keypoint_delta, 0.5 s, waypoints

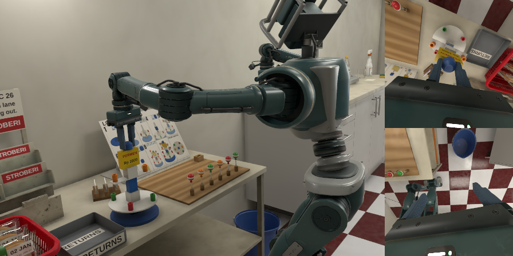R 344 247 1610, 0 100 0, 53 0 85, 110. L -235 307 1080, 0 100 0, -59 0 -81, 31. Base. Camera 565, -1 24 97, 100 6 0

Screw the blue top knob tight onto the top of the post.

R500500500 L500500500500500485503499518 B500500500
